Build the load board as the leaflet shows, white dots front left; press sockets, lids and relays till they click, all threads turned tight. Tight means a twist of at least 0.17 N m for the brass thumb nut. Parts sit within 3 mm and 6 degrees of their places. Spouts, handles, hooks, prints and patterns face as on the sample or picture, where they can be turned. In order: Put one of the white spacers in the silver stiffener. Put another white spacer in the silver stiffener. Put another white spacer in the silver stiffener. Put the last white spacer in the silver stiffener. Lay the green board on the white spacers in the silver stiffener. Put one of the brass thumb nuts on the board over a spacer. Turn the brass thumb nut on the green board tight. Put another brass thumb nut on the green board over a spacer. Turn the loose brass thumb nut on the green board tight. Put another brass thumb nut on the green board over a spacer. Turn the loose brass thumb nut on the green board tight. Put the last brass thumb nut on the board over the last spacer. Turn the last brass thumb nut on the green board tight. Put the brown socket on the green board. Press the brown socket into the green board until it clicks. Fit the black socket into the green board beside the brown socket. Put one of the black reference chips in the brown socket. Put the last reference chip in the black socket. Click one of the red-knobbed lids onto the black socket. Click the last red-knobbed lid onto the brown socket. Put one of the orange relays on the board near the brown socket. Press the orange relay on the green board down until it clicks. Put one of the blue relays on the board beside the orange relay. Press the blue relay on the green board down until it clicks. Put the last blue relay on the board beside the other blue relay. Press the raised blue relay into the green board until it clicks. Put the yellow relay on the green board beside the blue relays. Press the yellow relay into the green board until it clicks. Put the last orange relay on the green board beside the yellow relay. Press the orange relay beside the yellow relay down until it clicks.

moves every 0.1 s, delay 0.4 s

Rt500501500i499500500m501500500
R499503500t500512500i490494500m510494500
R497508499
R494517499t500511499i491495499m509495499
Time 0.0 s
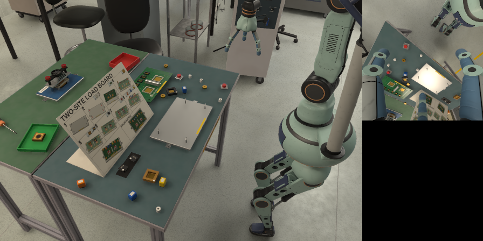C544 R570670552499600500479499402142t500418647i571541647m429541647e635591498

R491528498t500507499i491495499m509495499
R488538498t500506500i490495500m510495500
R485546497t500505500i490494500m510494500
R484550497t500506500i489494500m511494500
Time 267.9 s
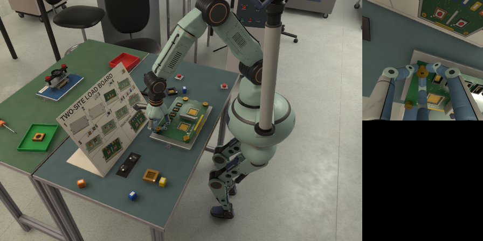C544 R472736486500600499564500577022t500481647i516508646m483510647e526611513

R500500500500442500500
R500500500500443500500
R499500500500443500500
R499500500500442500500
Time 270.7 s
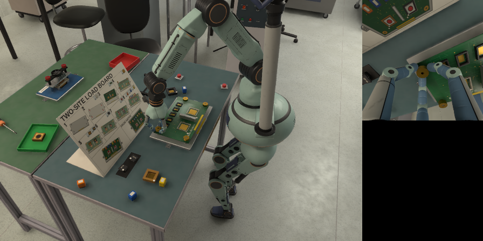C544 R473737486500600500598500518022t500481648i517509647m483510648e526612512

R500500500500555500500t500518491i478490487m522486486
R500500500500557500500t500519489i476489484m525484483
R500500500500558500500t500522488i473487482m527483480
R500499500500558500500i472486481m528482479
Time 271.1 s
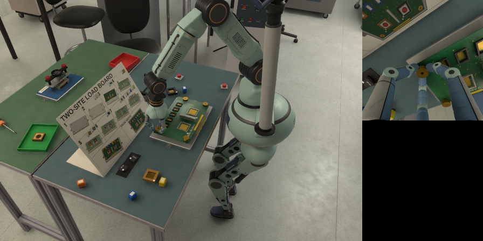C544 R473737486500600500600500492019t500482646i515507646m484509647e526612512

R500499500500558500500t500522488i472487481
R500500500500558500500
R499499500500557500500
R499499500500557500500
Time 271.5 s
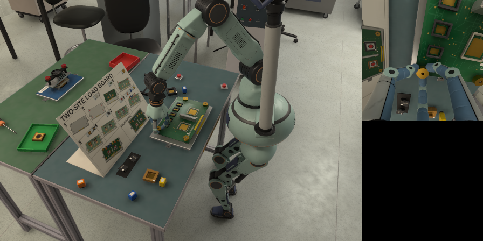C544 R473737486500600500558499419019t500483646i515507646m484510647e526612513

R499499500500558500500
R499499500500558500500
R499499501500559500500
R499499501500558500500i471488480m527481479
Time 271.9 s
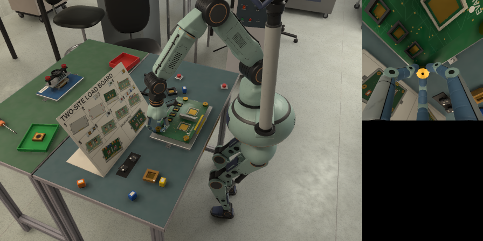C544 R473737486500600499475500403019t500483646i515507646m485510647e526612512

R499499501500558500500
R499499501500558500500
R499499501500557500500
R500499502500557500500
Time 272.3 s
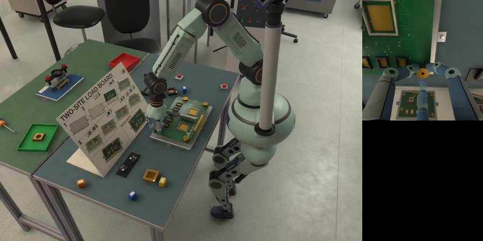C544 R473737486500600500409500458019t500483646i516507646m485510646e526612512

R500499502500558500500
R500499502500558500500
R500499502500557500500i471489481
R501499502500558500500
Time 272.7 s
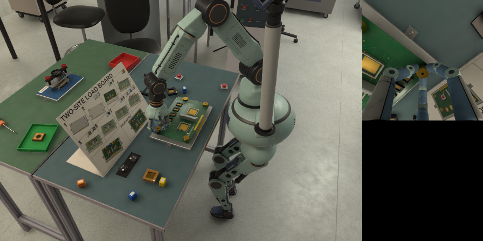C544 R473737485500600500410500543019t500483646i515507646m484509646e526612512

R501499501500558500500
R501499501501557500500t500517492i478491487m522485486
R501499501501557500500t500506497i492497496m508494496
R501500501500550500500t500499500i501500500m499501500
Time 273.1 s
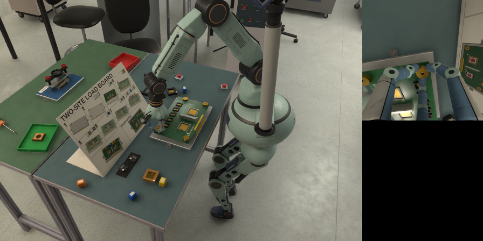C544 R472737486500600499476501597019t500483646i515507646m484509646e526612512

R501500501500509500500t500497500i503501500m498502500
R501500500500466500500t500496500i504503500m496502500
R501500500500446500500t500495500i505504500m496503500
R500500500500443500500t500495499
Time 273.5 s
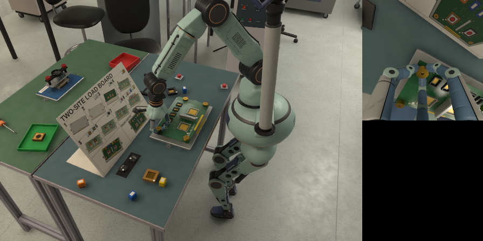C544 R472737486500600500557500582020t500482647i515508646m483509647e526612512

R500500500500442500500t500497500
R500500500500443500500
R500500500500442500500t500501500
R499500500500442500500t500501500
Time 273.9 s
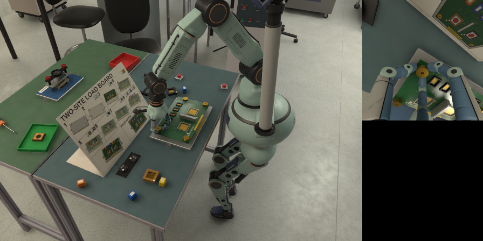C544 R473737486500600500513500599030t500476647i520511646m480512647e526612512

R499500500500442500500
R500500500500443500500
R500500500500443500500
R500500500500442500500
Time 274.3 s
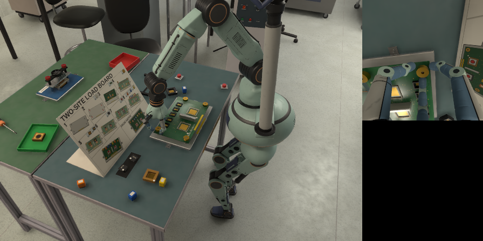C544 R473737486500600500432500573034t500475646i522512646m478513647e526612512

R500500500500442500500
R500500500501443500500
R500500500501443500500
R500500500500442500500
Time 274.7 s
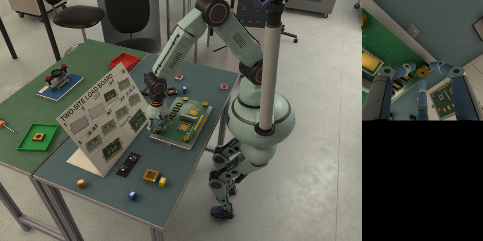C544 R473737486500600499400500494034t500475646i522512646m478513647e526612513

R500500500500442500500
R500500500500443500500
R500500500500442500500
R500500500501442500500
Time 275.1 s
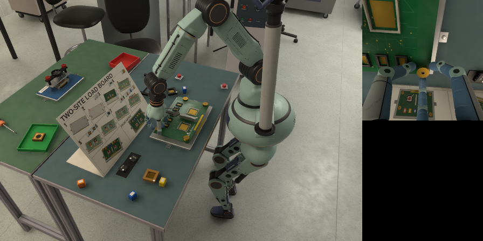C544 R473737486500600500440500420034t500475646i522512646m478513647e526612512

R500500500501443500500
R500500500500442500500
R500500500500442500500
R500500500500443500500t500505500i496498500m505497500
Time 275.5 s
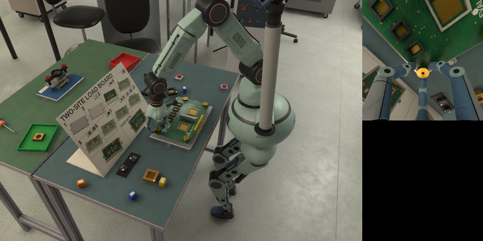C544 R473737486500600499524500403034t500475646i522512646m478513647e526612512

R500500500500443500500
R500500500500447500500t500505500i496498500m505497499
R500500500500466500500t500505500i496498500m505497499
Rt500505500i496498500m505497499
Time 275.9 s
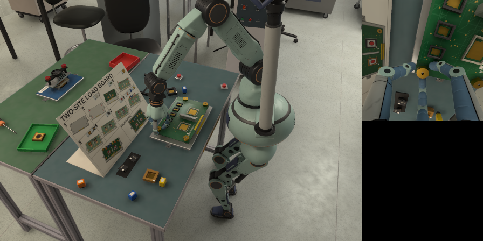C544 R473737486500600500590500456034t500475646i522512646m478513647e526612512

Rt500499500i496498500m501500500
Rt500505498i495497498m506497497
R501500500500504500500t500514493i484491491m517490490
R500500500500524500500t500519491i480489487m522487486
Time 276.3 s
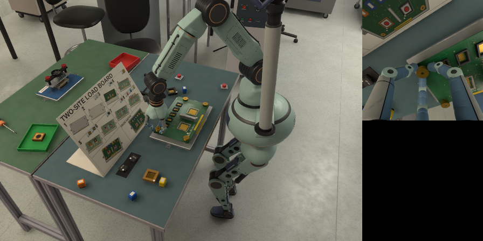C544 R473737486500600499598500517023t500481647i517510647m483510647e526612512

R500500500500546500500m521488487
R500500500500556500500t500518491i479490487m522487486
R500499500500558500500t500519490i476488485m525485484
R500499500500558500500t500521488i474487482m527483481
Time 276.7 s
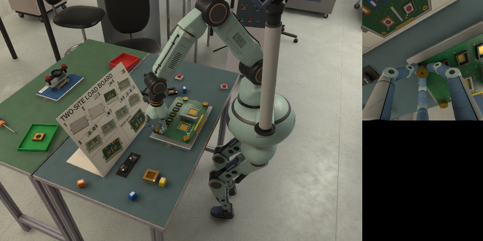C544 R473737486500600500599500510020t500482647i516508646m484509646e526612512

R500500500500558500500t500522487i473486481m528482480
R500499500500558500500i473487481
R500499500500558500500
R499499500500558500500
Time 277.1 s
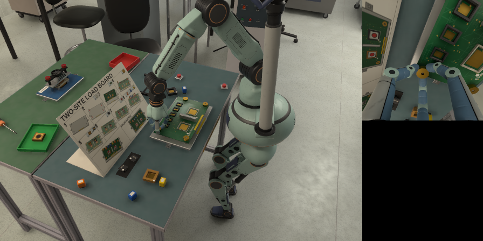C544 R473737486500600500574500433019t500483646i515508646m484510646e526612512

R499499500500557500500
R499499500500558500500
R499499500500558500500
R499499500500558500500t500521488i472488481m527481480
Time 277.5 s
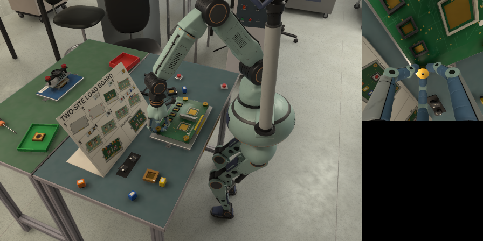C544 R473737486500600500496500400019t500484646i515508646m484510646e526612512

R499499501500557500500
R499499501500557501500
R499499501500558501500
R499499502500558500500
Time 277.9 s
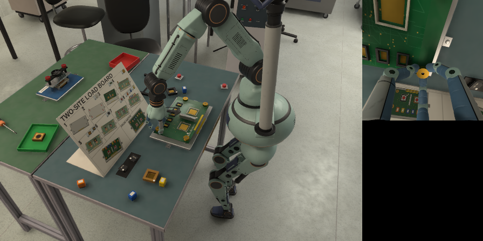C544 R473737486500600500414500449019t500484646i515507646m485510646e526612512

R499499502500558500500
R500499502500558500500
R500499502500557500500
R500499502500557500500
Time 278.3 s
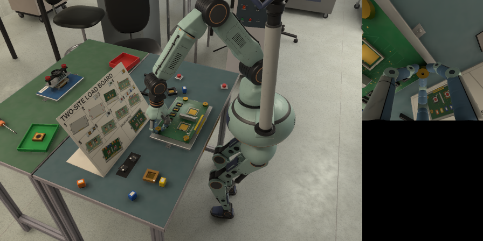C544 R473737485500600500403500523019t500483646i515508646m484509646e526612512

R501499502500558501500i472489482m527481480
R501499502500558501500
R501499501500558500500t500517491i478491487m521485486
R501499501500558500500t500506497i492497496m508495496
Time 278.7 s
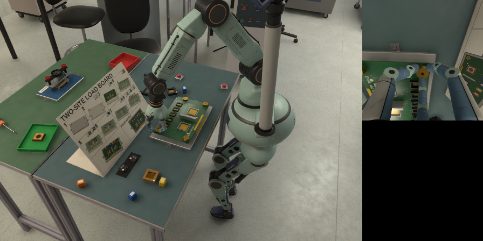C544 R472737486500600500455500589019t500483646i515508646m484509646e526612512

R501499501500549500500t500499500i501500500m500501500
R501499501500508500500t500497500i503501500m498502500
R501500500500466500500t500496500i504502500m496502500
R501500500500447500500t500495500i505503500m496503500
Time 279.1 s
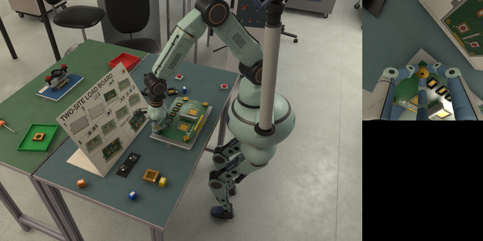C544 R472737486500600500541500591019t500483646i515508646m484509646e526612512

R500500500500442500500t500495500
R500500500500442500500t500497500i502502500
R500500500500442500500t500499500
R500500500500442500500i500501500
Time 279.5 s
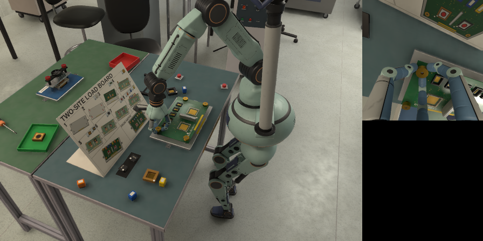C544 R473737486500600500535500594027t500478646i518509646m481511646e526612512

R500500500500443500500
R500500500500443500500
R500500500500443500500
R500500500501442500500
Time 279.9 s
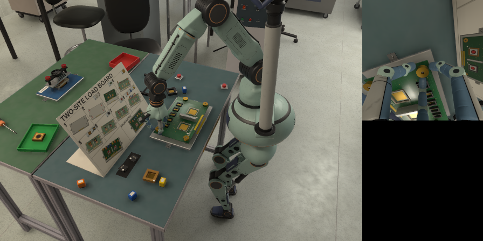C544 R473737486500600500449500586034t500475646i521512646m478513647e526612512

R500500500501442500500
R500500500500442500500
R499500500500443499500
R499500500500443500500
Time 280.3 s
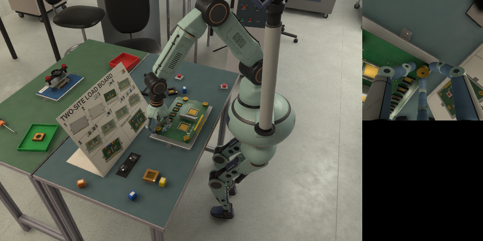C544 R473737486500600500400500506034t500475646i521512646m478513647e526612512

R500500500500442500500
R501500500500442500500
R500500500500443500500
R500500500500443500500
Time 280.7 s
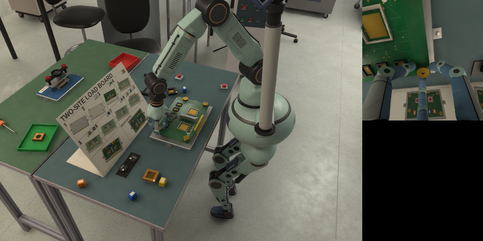C544 R473737486500600500424500435034t500475646i521512646m478513647e526612512

R500500500501442500500
R500500500501442500500
R500500500500442500500
R500500500500443500500
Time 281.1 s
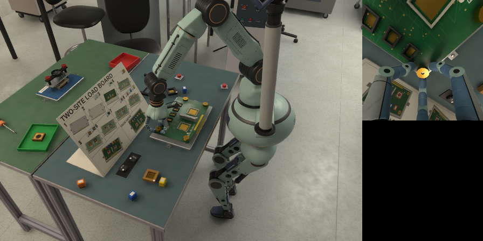C544 R473737486500600499502499400034t500475646i521512646m478513647e526612512

R500500500500443500500t500505500i497498501m505497500
R500500500500442500500
R500500500500446500500t500505500i496498500
R500500500500467500500t500505500i495497500m505497500
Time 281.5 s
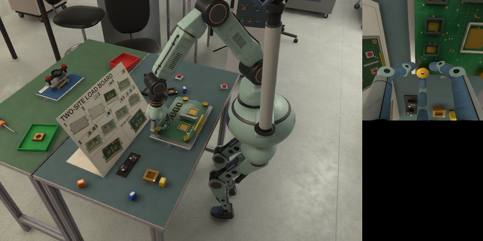C544 R473737486500600500578500438034t500475646i521512646m478513647e526612512

R500500500500489500500t500505500i495497500m505497500
Rt500499500i495498500m501500500
R500500500500500500500t500505497i493496496m508496496
Rt500514493i483490489m519489489
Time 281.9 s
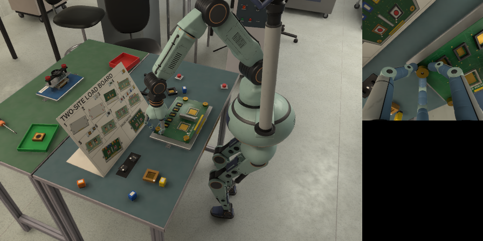C544 R473737486500600500599500513025t500480647i518510647m482510647e526612512

R500500500500504500500t500518491i479488486m523487486
R500500500500525500500i480489488
R500499500500547500500t500516492i480490488
R500499500500557500500t500517492i479490487m522486486
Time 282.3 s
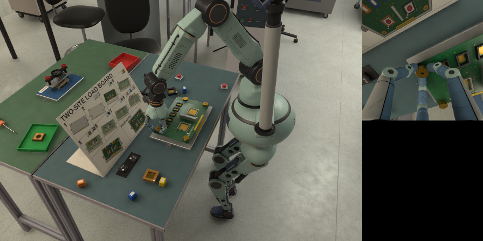C544 R473737486500600500598500517021t500481646i515508647m484509647e526612512

R500499500500558500500t500519490i476489484m525485483
R500499500500559500500t500521489i473487482m527483480
R500499500500558500500t500522488i472487481m528482479
R500499500500558500500t500521488
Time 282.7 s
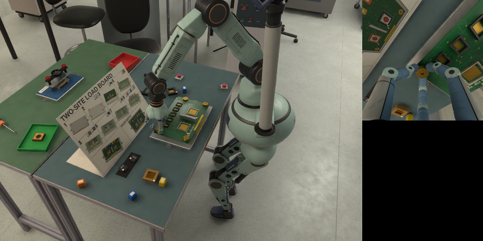C544 R473737486500600500586500450019t500483646i516507646m485509647e526612512

R500499500500559500500
R500499500500558500500
R499499500500558500500
R499499500500559500500
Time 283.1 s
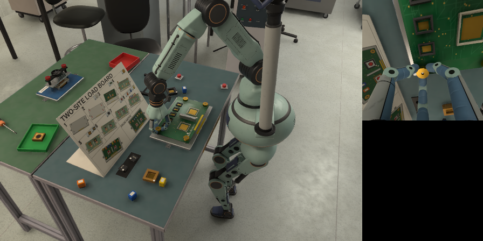C544 R473738486500600500526500403019t500483646i515508646m485510647e526612512

R499499501500559500500
R499499501500558500500
R499499501500558500500
R499499501500559500500i471488480m527481479
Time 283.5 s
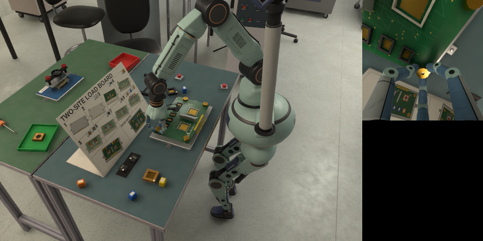C544 R473738486500600500441500419019t500483646i515507646m485510647e526612512

R500499501500558500500
R500499501500558500500
R500499502500558500500
R500499502500559500500
